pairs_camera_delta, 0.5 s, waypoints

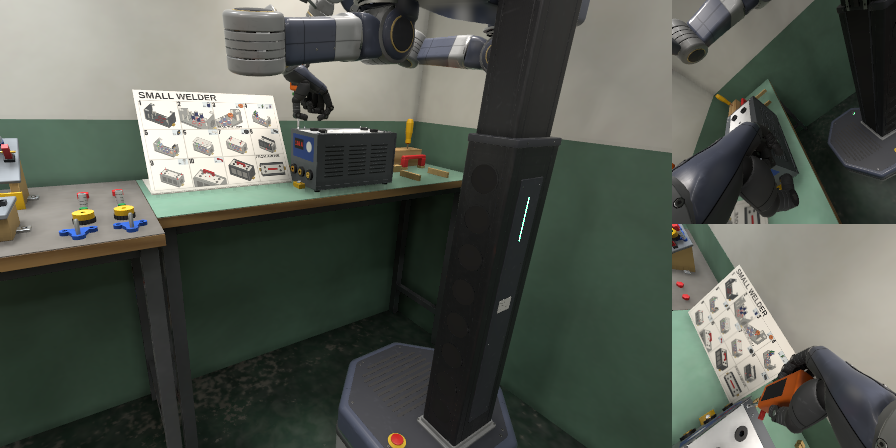R -118 -457 1090, -2 94 35, -88 -18 43, 36, tips 15 20 125, 22 70 125, 4 71 125, -12 72 121, -27 68 109. L -62 -261 940, -5 94 34, -83 15 -53, 16, tips 17 -25 106, 17 -69 107, 7 -43 74, -10 -41 66, -21 -39 60. Base. Camera 1104, 5 -94 -34

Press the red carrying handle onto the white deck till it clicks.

R: position x=+1 y=-20 z=-6 rotation rx=+0.3 ry=+1.2 rz=+0.7 grip=-15 thumb thumb_x=+4 thumb_y=+36 thumb_z=-12 index index_x=-2 index_y=-17 index_z=-5 middle middle_x=+0 middle_y=-11 middle_z=-4 ring ring_x=+0 ring_y=-5 ring_z=-1 little little_x=+0 little_y=+1 little_z=+0 | L: position x=+0 y=+0 z=+0 rotation rx=+0.0 ry=+0.0 rz=+0.1 grip=+1 thumb thumb_x=+0 thumb_y=+0 thumb_z=+0 index index_x=+0 index_y=+0 index_z=+0 middle middle_x=+0 middle_y=+0 middle_z=+0 ring ring_x=+0 ring_y=+0 ring_z=-1 little little_x=+0 little_y=+0 little_z=+0 | base forward=+0 left=+0 turn_left=+0.0
